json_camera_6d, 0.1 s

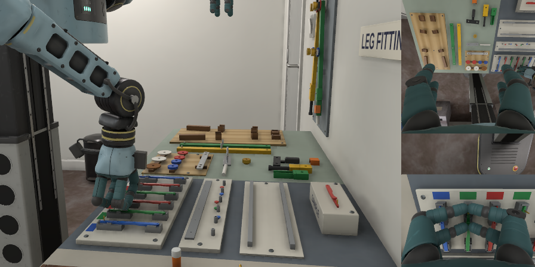R -159 148 724, -7 97 23, 13 -22 97, 0, tips 19 -7 108, 19 7 108, -19 8 109, -19 -8 109. L 58 -335 1034, 1 97 23, -13 23 -97, 112, tips 19 66 131, 19 -66 131, -19 -66 131, -19 66 131. Base. Camera 316, -1 -97 -23
{"right": {"position": [-0.159, 0.148, 0.724], "rotation": [-0.989, -0.101, 0.109, 0.129, -0.221, 0.967], "gripper": 0.000, "thumb": [0.019, -0.007, 0.108], "index": [0.019, 0.007, 0.108], "middle": [-0.019, 0.008, 0.109], "ring": [-0.019, -0.008, 0.109]}, "left": {"position": [0.058, -0.335, 1.034], "rotation": [0.992, 0.020, -0.128, -0.129, 0.226, -0.966], "gripper": 0.112, "thumb": [0.019, 0.066, 0.131], "index": [0.019, -0.066, 0.131], "middle": [-0.019, -0.066, 0.131], "ring": [-0.019, 0.066, 0.131]}, "base": [0.000, 0.000, 0.000]}

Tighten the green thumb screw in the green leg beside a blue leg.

{"right": {"position": [-0.154, 0.145, 0.735], "rotation": [-0.706, -0.234, 0.668, 0.706, -0.163, 0.689], "gripper": 0.000, "thumb": [0.019, -0.006, 0.109], "index": [0.019, 0.006, 0.108], "middle": [-0.019, 0.006, 0.108], "ring": [-0.019, -0.006, 0.108]}, "left": {"position": [0.058, -0.335, 1.035], "rotation": [0.992, 0.019, -0.128, -0.129, 0.227, -0.965], "gripper": 0.112, "thumb": [0.019, 0.066, 0.131], "index": [0.019, -0.066, 0.131], "middle": [-0.019, -0.066, 0.131], "ring": [-0.019, 0.066, 0.131]}, "base": [0.000, 0.000, 0.000]}
